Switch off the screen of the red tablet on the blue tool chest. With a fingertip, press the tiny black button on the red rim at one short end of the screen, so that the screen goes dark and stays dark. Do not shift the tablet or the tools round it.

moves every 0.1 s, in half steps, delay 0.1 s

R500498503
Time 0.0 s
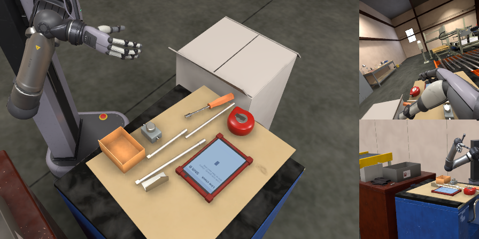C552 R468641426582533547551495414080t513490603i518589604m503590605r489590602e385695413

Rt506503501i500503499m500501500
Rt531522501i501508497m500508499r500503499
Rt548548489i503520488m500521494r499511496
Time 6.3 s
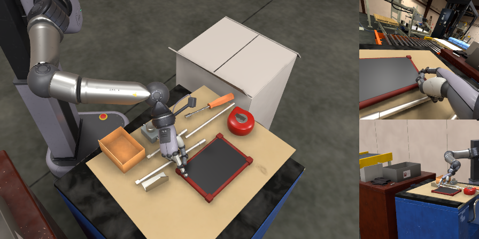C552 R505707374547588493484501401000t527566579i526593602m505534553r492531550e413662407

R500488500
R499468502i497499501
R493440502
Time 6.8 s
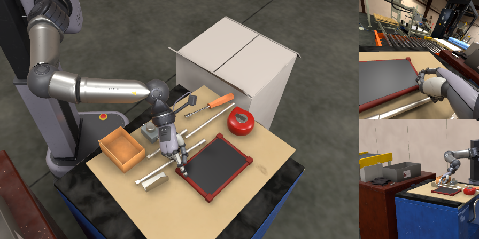C552 R505703374547588493484501401000t527566579i523592602m505534553r492531550e412662406

R465396507
R465408507
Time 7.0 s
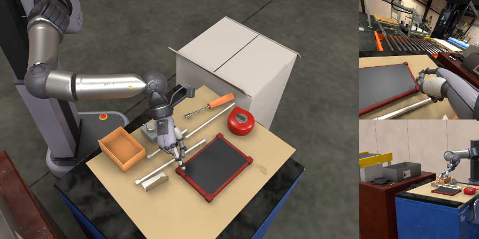C552 R503695374547588494484502401000t527566579i523592602m505534553r492531550e410662406

R466426505
R478454504
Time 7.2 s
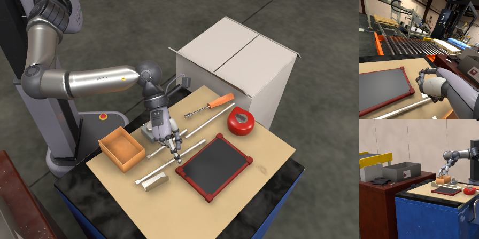C552 R500687374547588494484502401000t527566579i524592602m505534553r492531550e408663406

hold
hold
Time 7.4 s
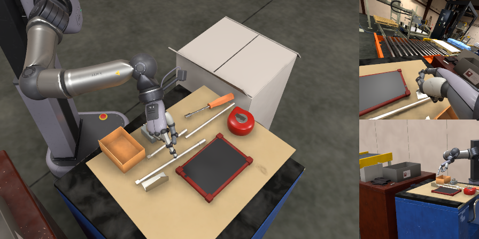C552 R498682375547588494484502401000t527566579i524592602m505534553r492531550e407663406

hold
R500498503
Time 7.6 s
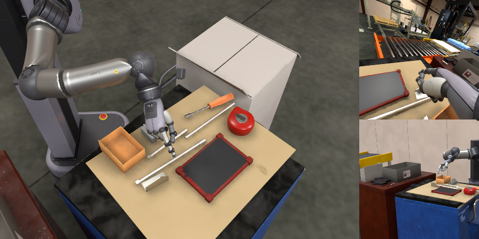C552 R497681375547588494484502401000t527566579i524592602m505534553r492531550e407663406

hold
hold
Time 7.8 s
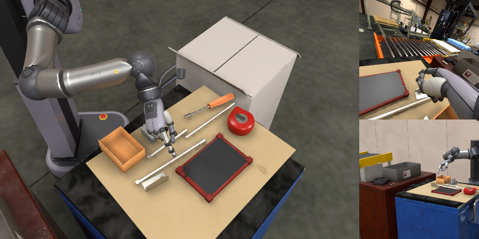C552 R497681375547588494484502401000t527566579i524592602m505534553r492531550e407663406

hold
hold
